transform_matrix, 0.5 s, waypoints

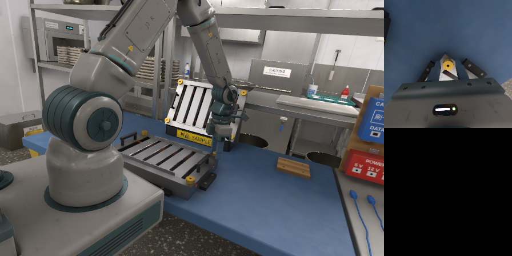R 502 -77 884, 1 0 -100, -64 -77 0, 36. Base. Camera -158 -400 1221, 79 53 -32, 58 -81 11
matrix: 0.772 -0.636 0.012 0.502 -0.636 -0.772 -0.004 -0.077 0.012 -0.005 -1.000 0.884; gripper: 0.036
base: 0.000 0.000 0.000

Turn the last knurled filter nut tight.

matrix: 0.917 0.399 0.008 0.502 0.399 -0.917 0.001 -0.078 0.008 0.002 -1.000 0.884
